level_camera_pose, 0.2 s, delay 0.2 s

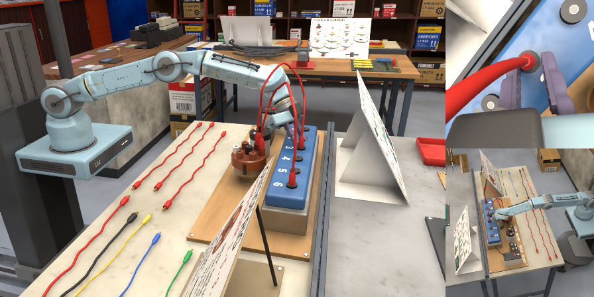R 216 435 973, 38 73 -56, -83 0 -55, 22. Base. Camera 575, -1 43 90, 100 3 0
R554609493538573444417500445022 B500500500

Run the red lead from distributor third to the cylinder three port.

R553605496
